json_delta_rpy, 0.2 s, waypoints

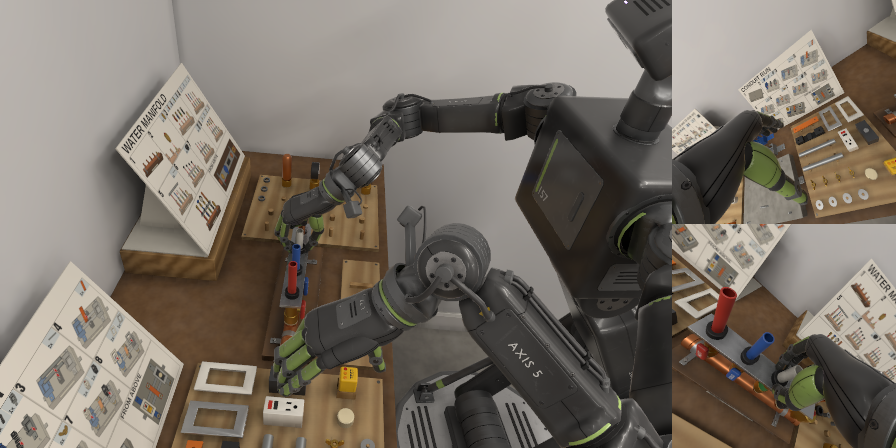R 545 -108 942, 2 0 -100, 100 -3 2, 20, tips 14 28 124, 24 63 125, 6 64 125, -10 42 56, -22 42 51. L 519 299 1113, 0 0 -100, -100 0 0, 96, tips 15 12 123, 21 -106 124, 4 -106 125, -13 -107 122, -28 -104 102. Base. Camera 584 650 1635, -11 -76 -64, -99 8 8

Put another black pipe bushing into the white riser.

{"right": {"position": {"x": -0.2, "y": 0.1, "z": 0.3}, "grip": 0.07, "thumb": {"thumb_x": 0.0, "thumb_y": -1.0, "thumb_z": 0.0}, "index": {"index_x": 0.0, "index_y": -1.0, "index_z": 0.0}, "middle": {"middle_x": 0.0, "middle_y": -1.0, "middle_z": 0.0}, "ring": {"ring_x": -0.1, "ring_y": -0.6, "ring_z": 0.2}, "little": {"little_x": 0.7, "little_y": -0.8, "little_z": 0.7}}, "left": {"position": {"x": 0.0, "y": 0.2, "z": -0.1}}}
